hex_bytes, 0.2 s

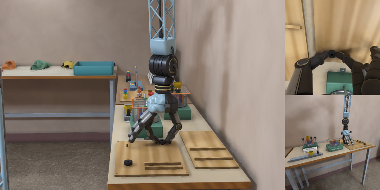R 75 460 1451, -1 100 0, -100 -1 -8, 22, tips 0 -25 175, 30 116 164, 0 20 177, -30 115 164. Camera 484, 0 20 98, 100 0 0

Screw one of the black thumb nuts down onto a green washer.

7FA801744800800800F498008127FC8007BC8278008008008007B482C
